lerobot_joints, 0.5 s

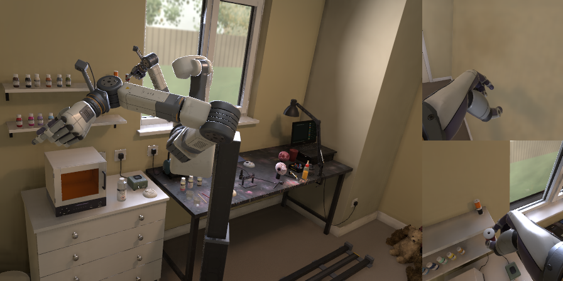R joints 55 60 5 106 23 -114 86, 501 -581 751, 71 -1 -71, -1 -100 0, 4, tips 16 34 124, 16 60 125, 6 45 62, -10 43 56, -22 42 51. L joints 38 130 -19 120 67 -78 148, 389 601 797, 78 31 -54, 36 -93 0, 30, tips 15 -16 124, 15 -78 126, 6 -44 74, -10 -40 66, -21 -39 59. Torso joints 921. Base. Camera -26 1334 1097, 0 -94 -33, -99 -4 11
{"right_j1.pos": 54.6, "right_j2.pos": 59.8, "right_j3.pos": 5.1, "right_j4.pos": 105.6, "right_j5.pos": 23.1, "right_j6.pos": -114.1, "right_j7.pos": 85.6, "right_grip.pos": 4, "right_thumb_x.pos": 15.7, "right_thumb_y.pos": 33.6, "right_thumb_z.pos": 124.2, "right_index_x.pos": 16.0, "right_index_y.pos": 60.1, "right_index_z.pos": 125.3, "right_middle_x.pos": 6.5, "right_middle_y.pos": 45.2, "right_middle_z.pos": 62.4, "right_ring_x.pos": -10.0, "right_ring_y.pos": 43.0, "right_ring_z.pos": 55.5, "right_little_x.pos": -22.0, "right_little_y.pos": 42.1, "right_little_z.pos": 50.8, "left_j1.pos": 38.1, "left_j2.pos": 130.4, "left_j3.pos": -19.2, "left_j4.pos": 120.1, "left_j5.pos": 66.8, "left_j6.pos": -78.2, "left_j7.pos": 147.8, "left_grip.pos": 32, "left_thumb_x.pos": 14.7, "left_thumb_y.pos": -15.6, "left_thumb_z.pos": 124.2, "left_index_x.pos": 15.1, "left_index_y.pos": -78.1, "left_index_z.pos": 125.7, "left_middle_x.pos": 6.4, "left_middle_y.pos": -43.9, "left_middle_z.pos": 73.9, "left_ring_x.pos": -9.8, "left_ring_y.pos": -40.3, "left_ring_z.pos": 66.1, "left_little_x.pos": -20.9, "left_little_y.pos": -39.0, "left_little_z.pos": 59.4, "t1.pos": 921.0, "forward.pos": 0.0, "left.pos": 0.0, "turn_left.pos": 0.0}

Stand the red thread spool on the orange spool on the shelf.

{"right_j1.pos": 77.1, "right_j2.pos": 58.2, "right_j3.pos": -9.5, "right_j4.pos": 79.6, "right_j5.pos": 14.2, "right_j6.pos": -103.8, "right_j7.pos": 78.2, "right_grip.pos": 0, "right_thumb_x.pos": 17.0, "right_thumb_y.pos": 44.7, "right_thumb_z.pos": 121.0, "right_index_x.pos": 17.7, "right_index_y.pos": 48.1, "right_index_z.pos": 121.8, "right_middle_x.pos": 6.4, "right_middle_y.pos": 44.7, "right_middle_z.pos": 63.1, "right_ring_x.pos": -10.2, "right_ring_y.pos": 42.4, "right_ring_z.pos": 56.1, "right_little_x.pos": -21.6, "right_little_y.pos": 42.1, "right_little_z.pos": 50.9, "left_j1.pos": 38.1, "left_j2.pos": 130.4, "left_j3.pos": -19.2, "left_j4.pos": 120.1, "left_j5.pos": 66.8, "left_j6.pos": -78.2, "left_j7.pos": 147.8, "left_grip.pos": 31, "left_thumb_x.pos": 14.8, "left_thumb_y.pos": -15.7, "left_thumb_z.pos": 124.2, "left_index_x.pos": 15.1, "left_index_y.pos": -78.1, "left_index_z.pos": 125.7, "left_middle_x.pos": 6.4, "left_middle_y.pos": -44.0, "left_middle_z.pos": 73.9, "left_ring_x.pos": -9.8, "left_ring_y.pos": -39.7, "left_ring_z.pos": 66.1, "left_little_x.pos": -21.5, "left_little_y.pos": -39.2, "left_little_z.pos": 58.9, "t1.pos": 921.0, "forward.pos": -0.1, "left.pos": 0.0, "turn_left.pos": 0.0}
